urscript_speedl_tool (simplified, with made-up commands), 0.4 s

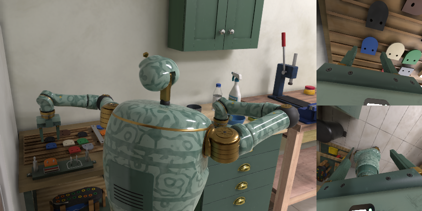R 307 628 1209, 0 100 0, 87 0 -49, 110. L -540 639 1290, -1 100 -1, 91 1 42, 65. Base. Camera 1564, 1 33 94, 100 -2 0

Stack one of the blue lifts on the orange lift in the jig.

right: speedl(in_tool([0.000, 0.000, 0.000, 0.00, 0.00, 0.00]), a=5)
right: rq_move(0)
left: speedl(in_tool([-0.003, 0.000, 0.078, 0.00, 0.00, 0.00]), a=5)
left: rq_move(109)
set_base([0.000, 0.000, 0.000])
